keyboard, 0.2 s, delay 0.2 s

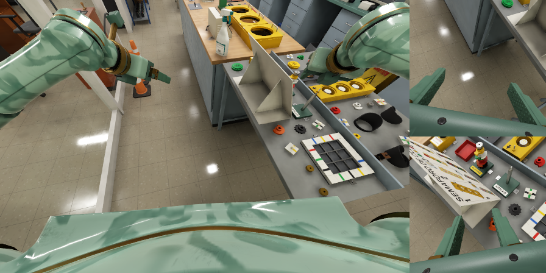R 349 270 394, 23 77 60, 93 1 -36, 44. L -169 271 404, 28 73 63, 92 0 -40, 98. Base. Camera 588, 0 85 53, 100 0 0

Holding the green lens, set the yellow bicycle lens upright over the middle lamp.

B 17 8 -1.2
